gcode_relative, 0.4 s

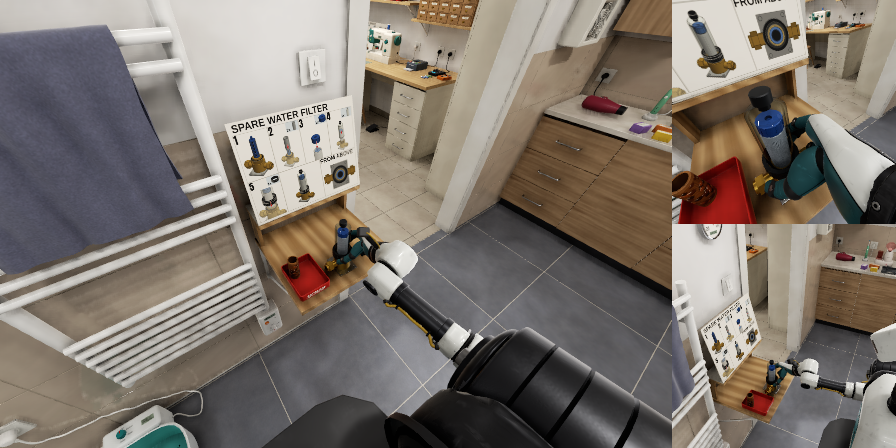R 486 -373 70, 52 48 -71, 68 -73 1, 69, tips 15 5 124, 24 89 125, 6 89 125, -10 40 66, -21 39 60. Base. Head -35 43. Camera 68 -52 684, 59 -41 -69, -57 -82 1

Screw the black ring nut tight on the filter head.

G91 G1 X1.0 Y-1.5 Z-0.1 A0.3 B0.3 C20.3 S68.7
